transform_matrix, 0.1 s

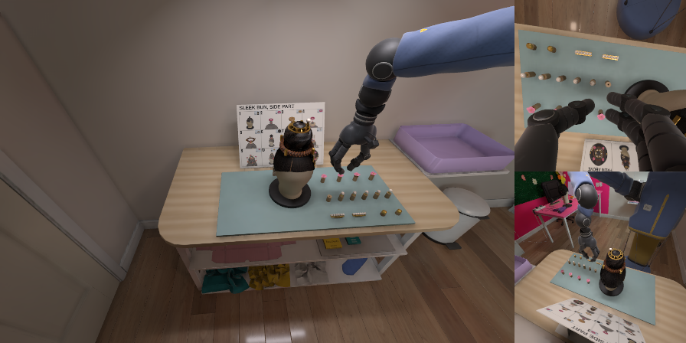R 754 -187 184, -1 2 -100, -33 94 2, 18, tips 0 -21 176, 15 20 178, -15 20 178. Base. Camera 139 12 658, 73 15 -66, 20 -98 0
matrix: -0.945 -0.327 -0.014 0.754 -0.327 0.945 0.021 -0.187 0.007 0.025 -1.000 0.184; gripper: 0.018; thumb: 0.000 -0.021 0.176; index: 0.015 0.020 0.178; middle: -0.015 0.020 0.178
base: 0.000 0.000 0.000

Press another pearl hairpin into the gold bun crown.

matrix: -0.924 -0.384 -0.005 0.755 -0.384 0.923 0.014 -0.200 0.000 0.015 -1.000 0.138; thumb: 0.000 -0.020 0.176
